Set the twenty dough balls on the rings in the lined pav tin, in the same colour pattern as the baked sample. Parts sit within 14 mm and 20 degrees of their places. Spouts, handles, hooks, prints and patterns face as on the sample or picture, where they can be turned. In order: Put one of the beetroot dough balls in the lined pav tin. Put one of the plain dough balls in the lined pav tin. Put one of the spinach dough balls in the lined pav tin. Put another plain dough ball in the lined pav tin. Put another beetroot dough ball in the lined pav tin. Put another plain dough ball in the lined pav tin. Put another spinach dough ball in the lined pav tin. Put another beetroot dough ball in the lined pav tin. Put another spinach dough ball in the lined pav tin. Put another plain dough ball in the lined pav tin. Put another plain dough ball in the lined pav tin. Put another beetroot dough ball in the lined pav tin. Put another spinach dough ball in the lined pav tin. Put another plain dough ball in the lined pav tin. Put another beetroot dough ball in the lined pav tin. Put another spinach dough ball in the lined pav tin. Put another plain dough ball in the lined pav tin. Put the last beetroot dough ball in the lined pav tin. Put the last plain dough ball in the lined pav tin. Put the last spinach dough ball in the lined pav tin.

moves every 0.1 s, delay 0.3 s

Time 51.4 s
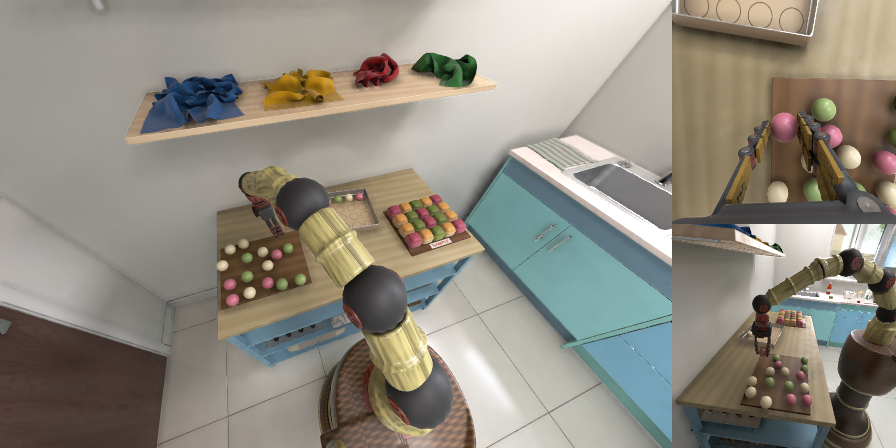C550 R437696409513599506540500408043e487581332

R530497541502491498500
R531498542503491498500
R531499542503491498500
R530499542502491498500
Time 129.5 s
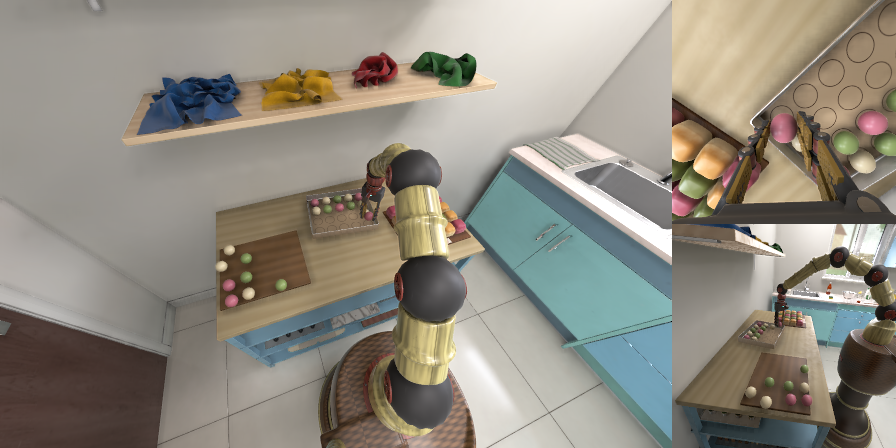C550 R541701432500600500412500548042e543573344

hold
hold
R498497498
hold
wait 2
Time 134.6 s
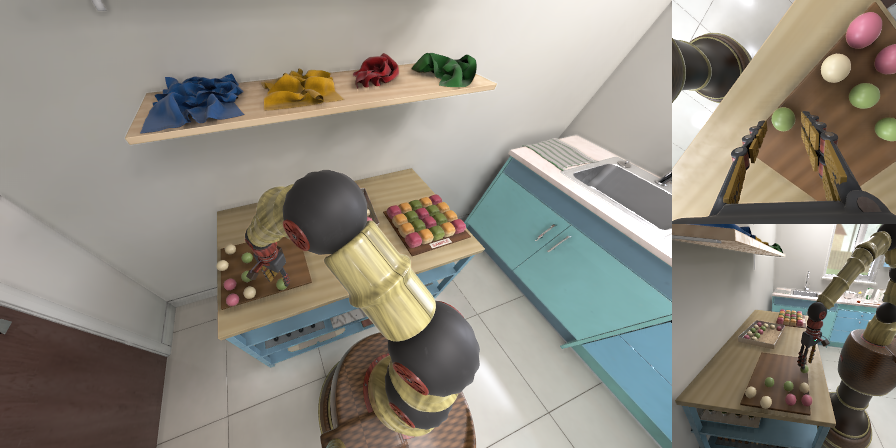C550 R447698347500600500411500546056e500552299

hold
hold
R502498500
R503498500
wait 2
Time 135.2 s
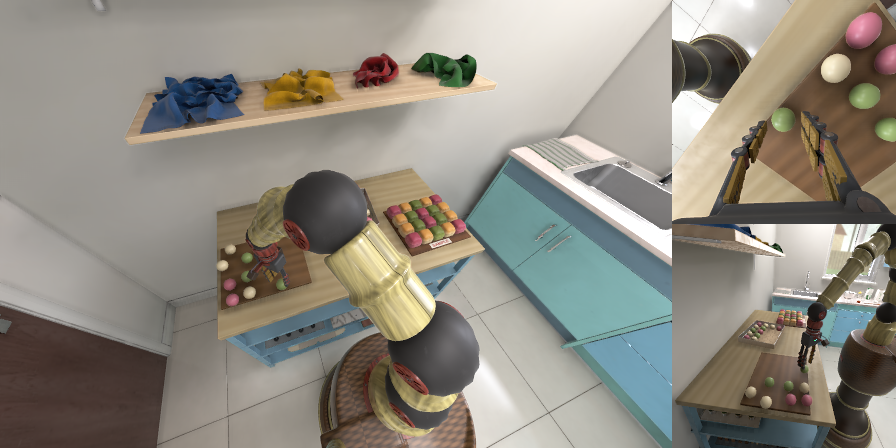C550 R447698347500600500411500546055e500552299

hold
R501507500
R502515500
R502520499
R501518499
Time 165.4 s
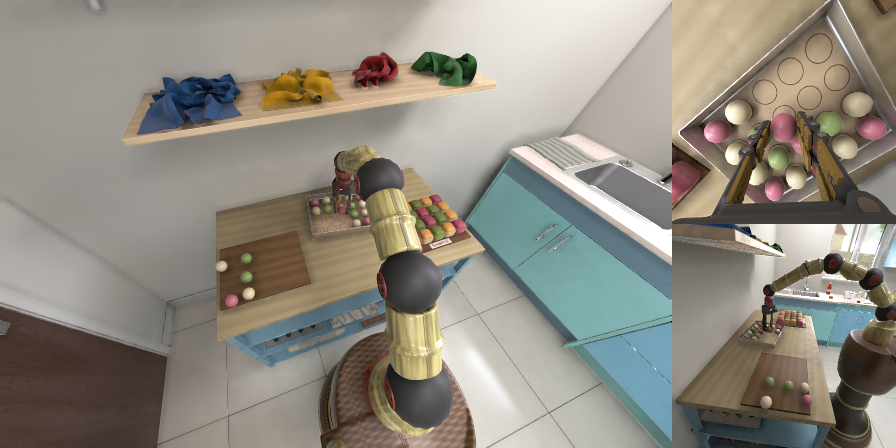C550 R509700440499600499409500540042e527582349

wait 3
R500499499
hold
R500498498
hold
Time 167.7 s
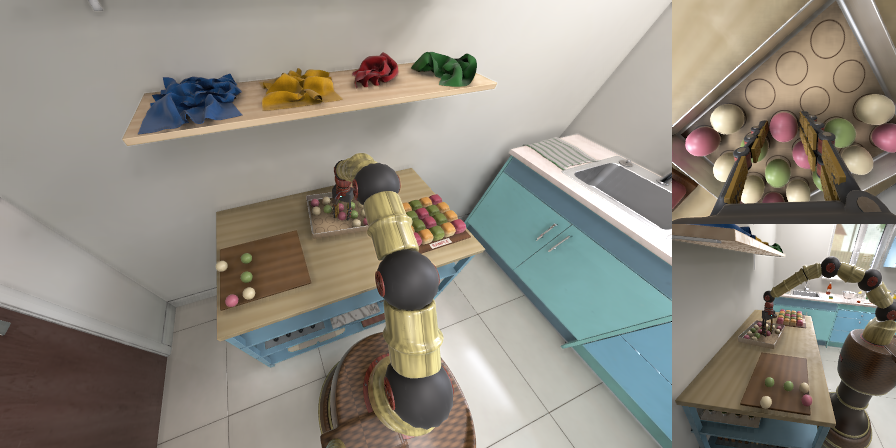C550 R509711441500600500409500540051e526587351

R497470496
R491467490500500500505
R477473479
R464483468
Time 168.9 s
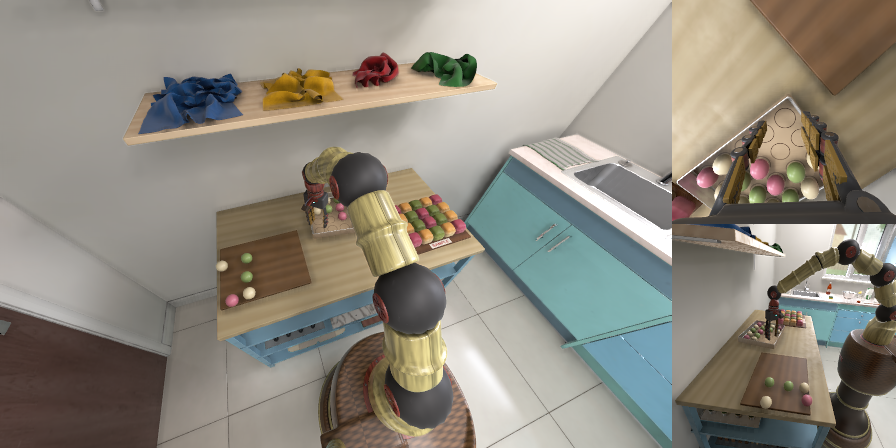C550 R479696415501600501409500540056e514569334

R459498463
R459498464
R460498464
R460498464
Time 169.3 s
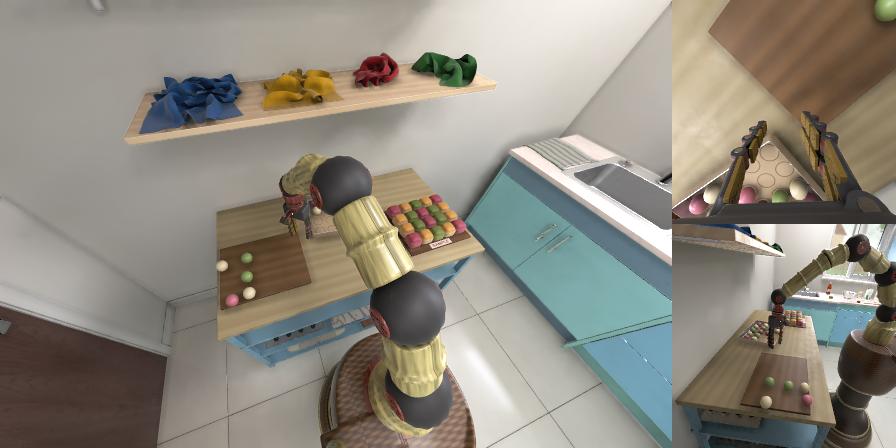C550 R461695399500600500408500540056e506565326

R459498464
R459498463
R460498463
R460499464500499500500
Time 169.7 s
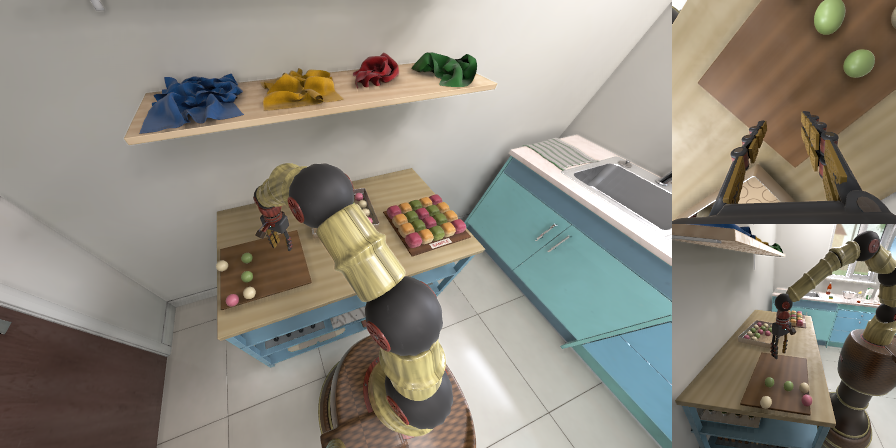C550 R442695383500600500408500540056e497564319

R459500464
R460501465
R468502471
R477504478
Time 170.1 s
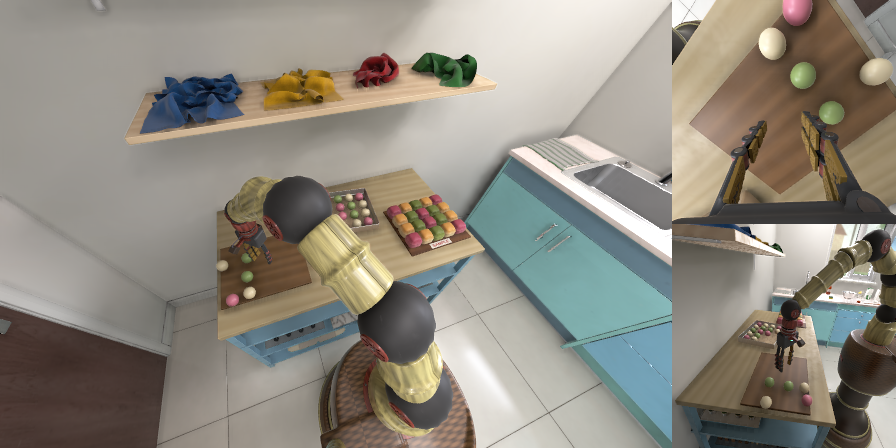C550 R427696370501600500408500539056e488564311

R488503488
R497502495
R501500499
R502499499
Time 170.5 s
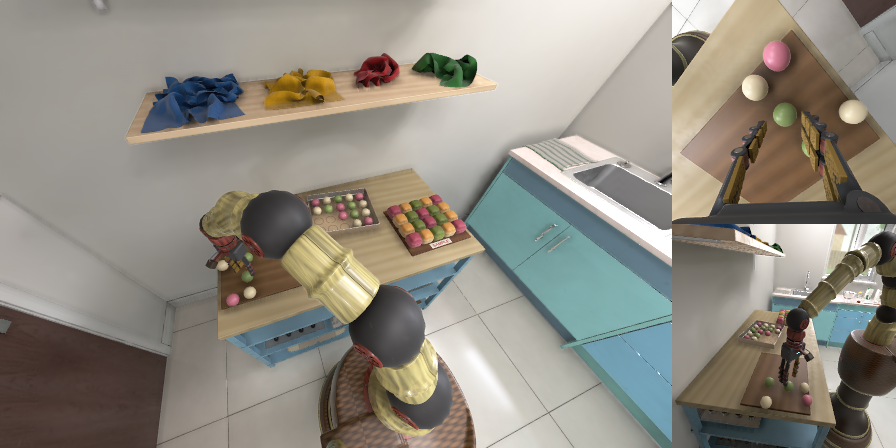C550 R411698356501600500408501539056e481567306

hold
hold
hold
hold
R502498500
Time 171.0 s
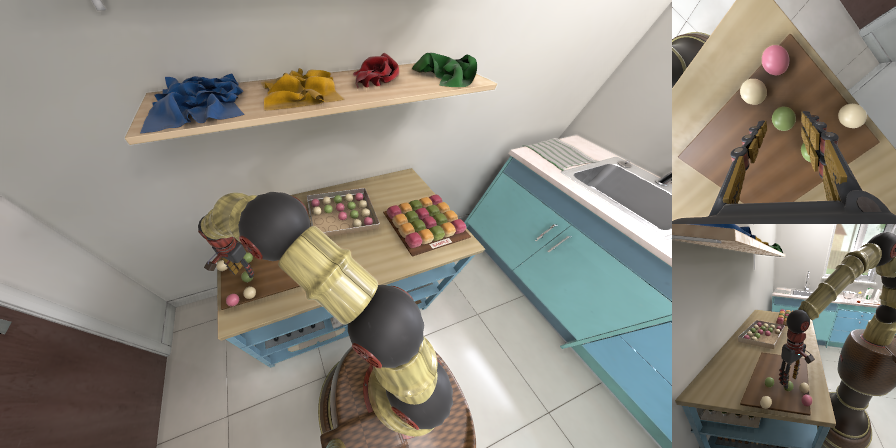C550 R410698356500600500408500539056e480567306

hold
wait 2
R502506499
R502514499
R501519499
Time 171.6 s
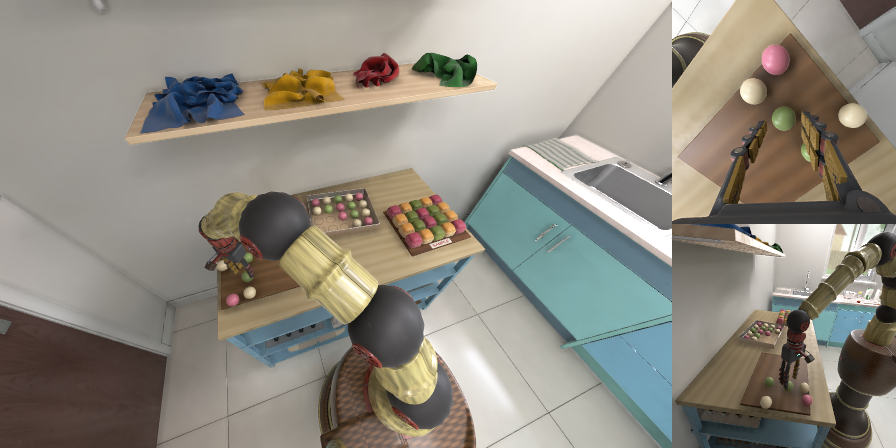C550 R411698356500600500408500539056e480567306

R500517499
R501512499
R502506499
hold
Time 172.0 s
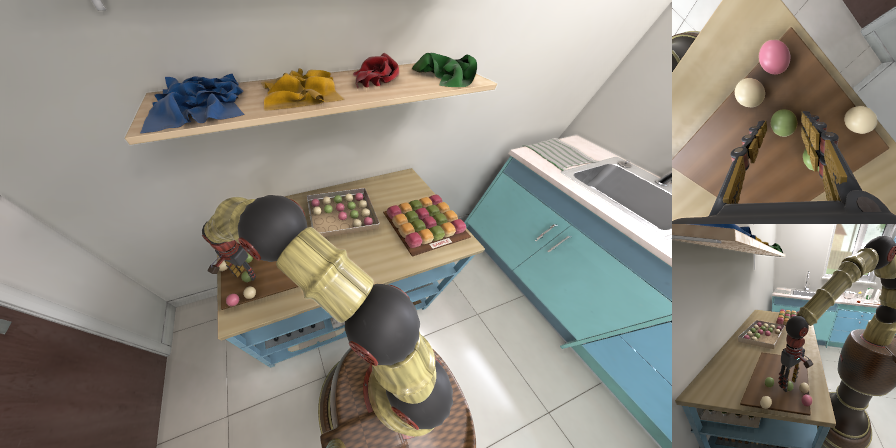C550 R411705356500600500408500539056e478570307

hold
hold
R501498500500500500489
hold
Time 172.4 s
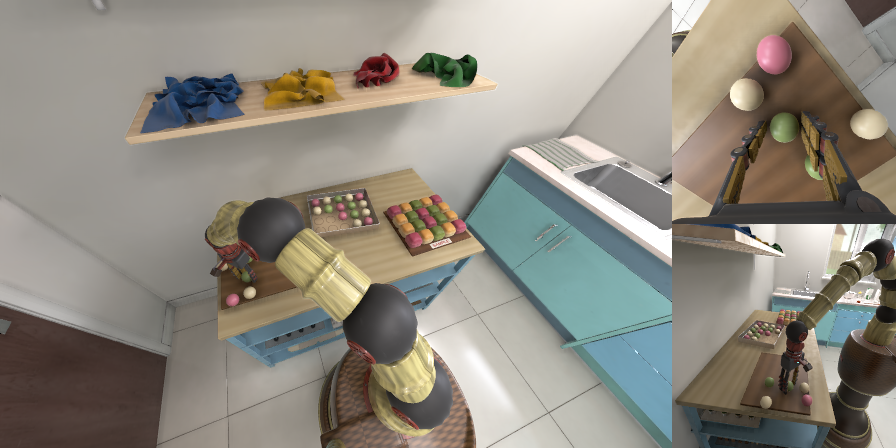C550 R411708356500600500408500539056e477572308

hold
R501498499
hold
hold
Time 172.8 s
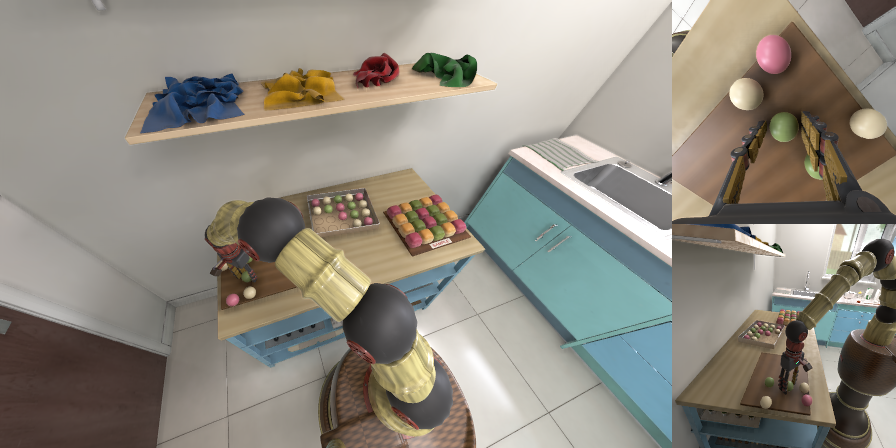C550 R411708356500600500408500539055e477573308

hold
hold
hold
R502498499500500501497
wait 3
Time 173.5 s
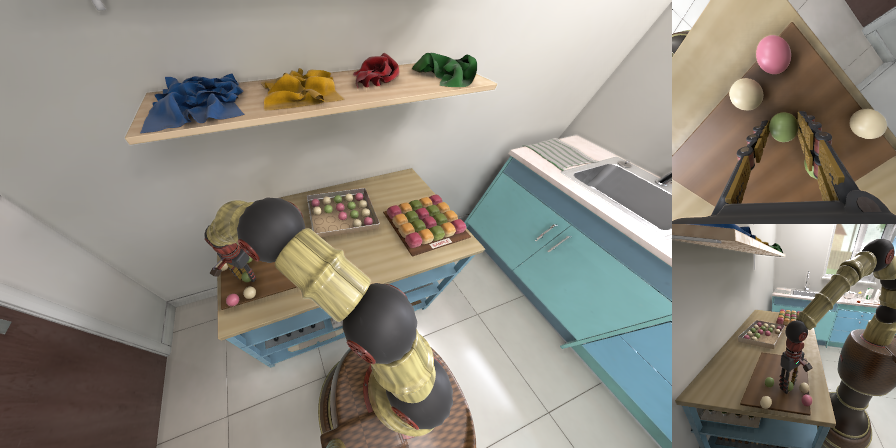C550 R411708356500600500408500539045e477573308

hold
hold
hold
hold
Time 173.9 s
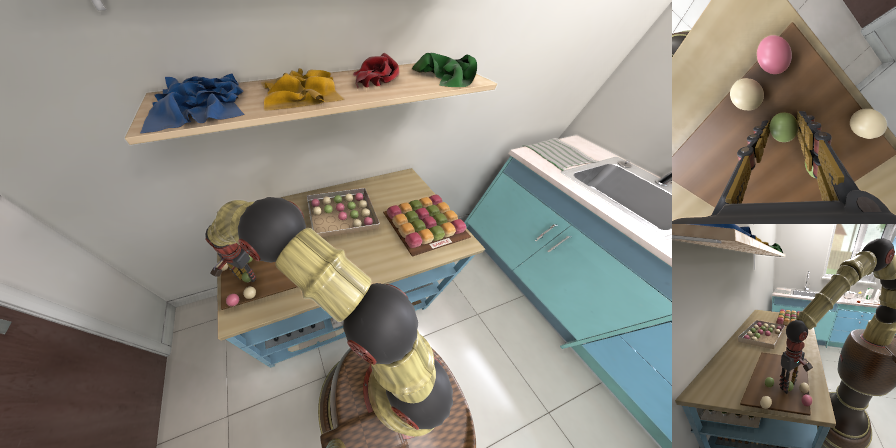C550 R411708356500600500408500539044e477572308

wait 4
R501490499
R501481500
R505472503
R513471507
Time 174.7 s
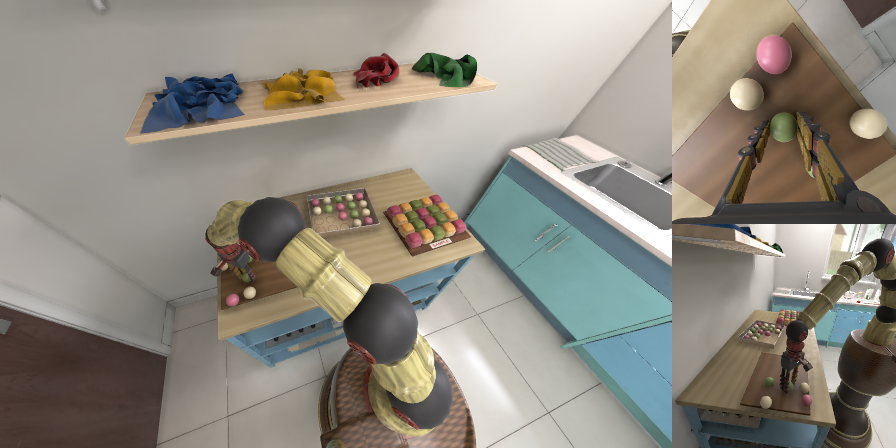C550 R411708356500600500408500539043e477572308

R526476517
R539486525
R544494529
R544497529
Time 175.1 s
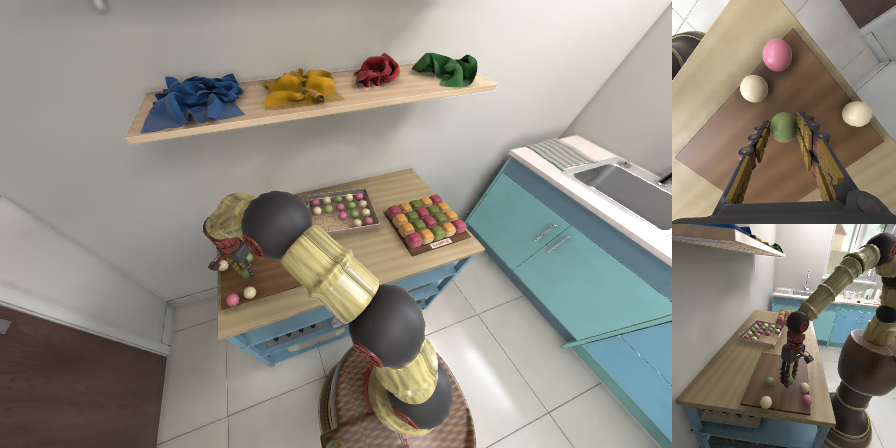C550 R413699357499600500408499539042e482567307

R545498528
R544497529
R544497529501501499500
R545499529
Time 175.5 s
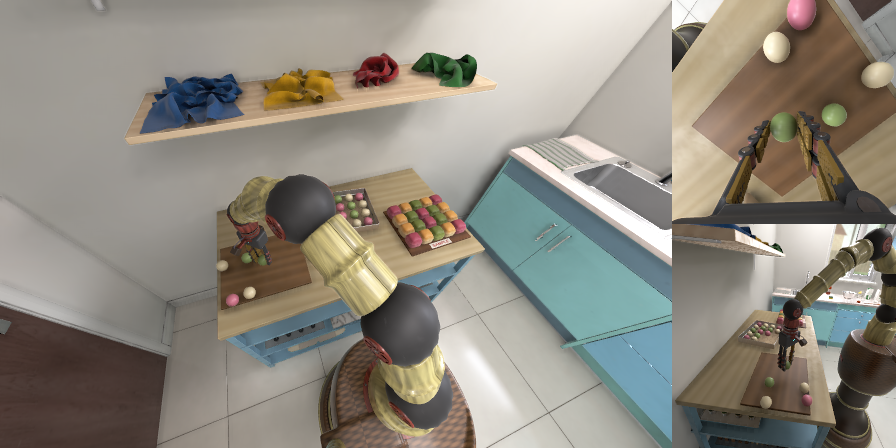C550 R430696369499600500408499539042e491562311

R544498529
R544498529
R544498529
R544498529
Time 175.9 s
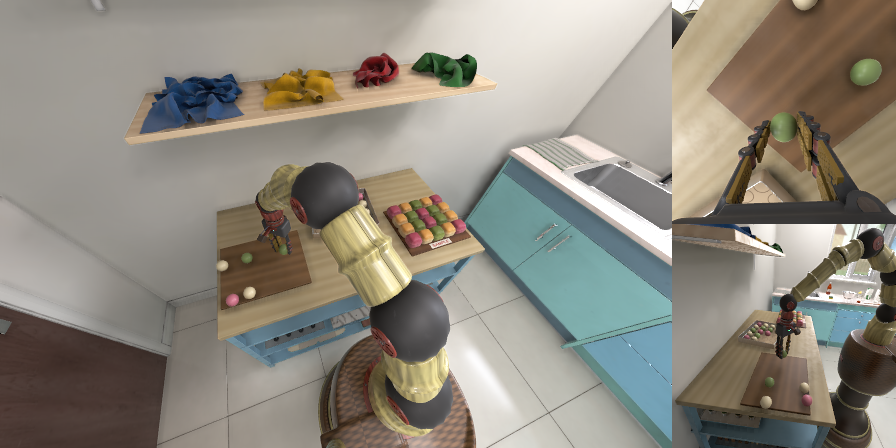C550 R449696382500600500408500540042e500561317

R544497529
R544498529
R545499529500501500500
R545499529
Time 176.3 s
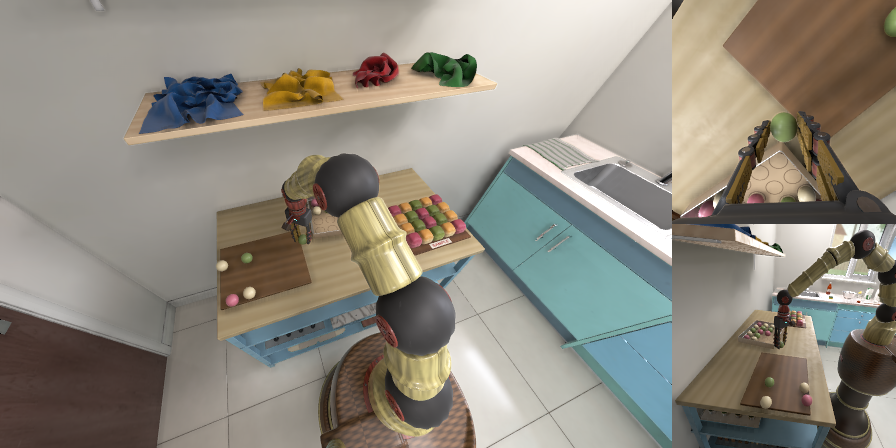C550 R468695395500600500408500540042e509561323

R544498529
R544499528
R544501529
R543504527
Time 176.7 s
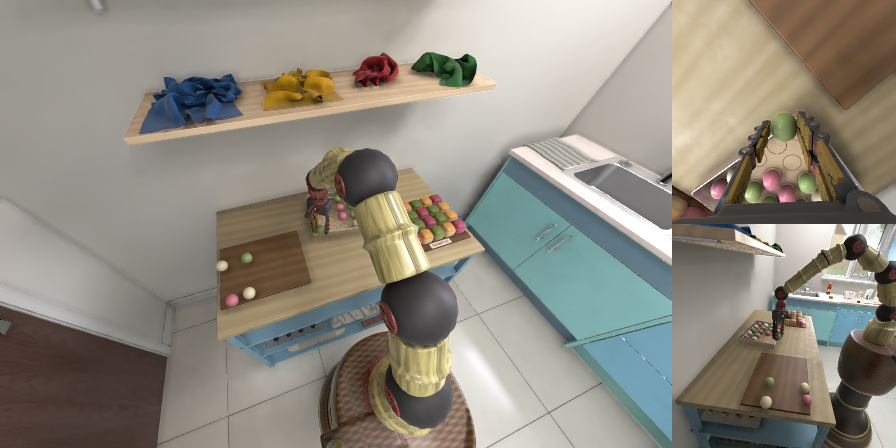C550 R487695409499600500409499540042e518564330

R535507522
R525509515
R513507507
R504503502
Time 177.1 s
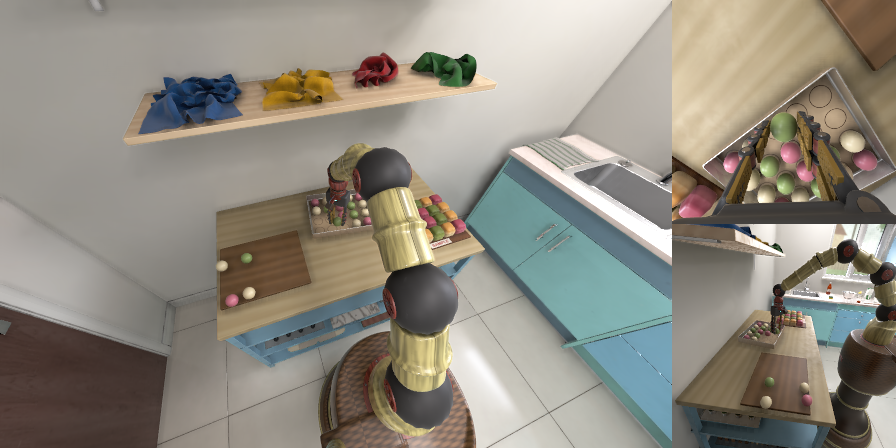C550 R506697421499600499409500540042e526568337

hold
hold
hold
hold
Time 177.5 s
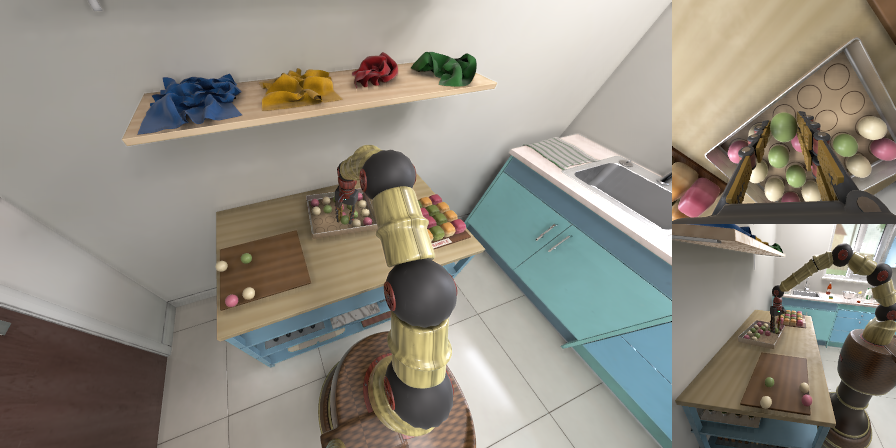C550 R512700426499600500409500540042e529572340

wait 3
R500498498
hold
R500499499
hold
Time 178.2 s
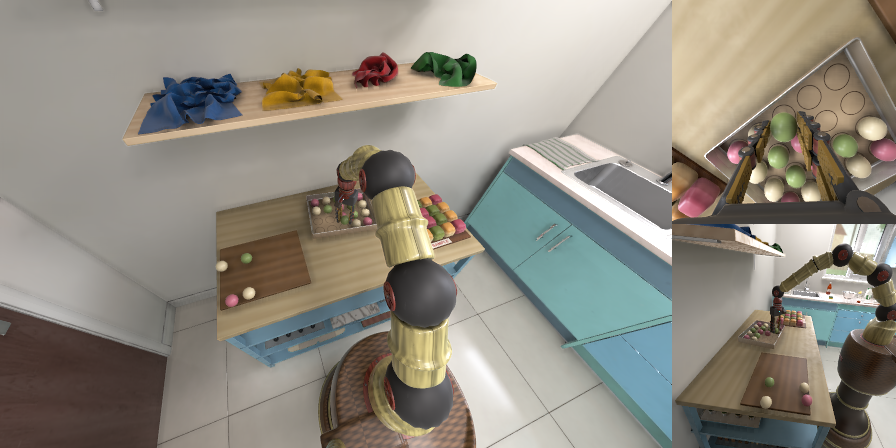C550 R512701426500600500409500540042e529572340

hold
R500506499
R500514499
R501519498
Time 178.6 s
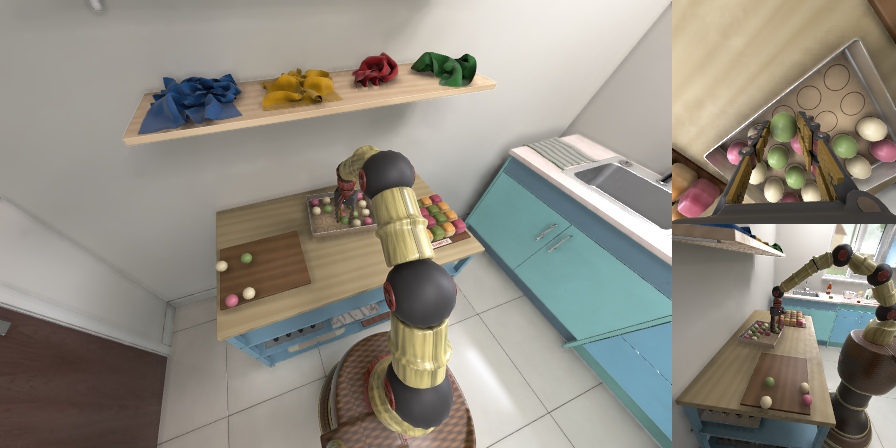C550 R512701426500600500409500540042e528572340

R501518499
R501513499
R500506499500500500508
R500500499
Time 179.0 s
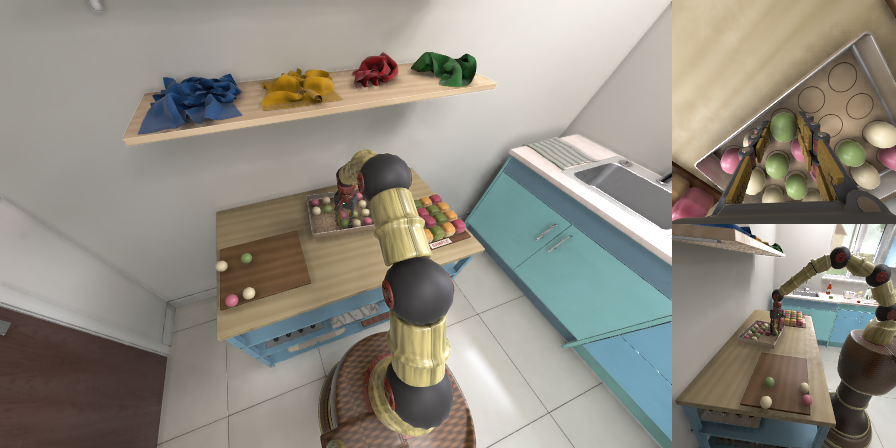C550 R512707426500600500409500540042e528575342

hold
hold
hold
hold
